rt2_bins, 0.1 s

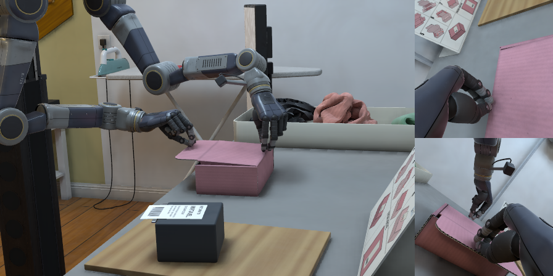R 408 15 862, 69 4 -72, 72 4 69, 0, tips 15 42 124, 24 51 126, 6 50 125, -10 41 60, -21 40 55. L 615 27 855, 0 0 -100, -62 79 0, 0, tips 15 -44 124, 24 -52 126, 7 -53 125, -10 -41 60, -21 -40 55. Base. Camera 973 -1471 1225, -32 92 -22, 95 32 -4

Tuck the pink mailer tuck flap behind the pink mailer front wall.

0 128 128 128 128 128 128 255 128 128 128 128 128 128 128 128 128 128 128 128 128 128 128 128 128 126 128 128 128 255 128 128 128 128 128 128 128 128 128 128 128 128 128 128 128 128 128 128
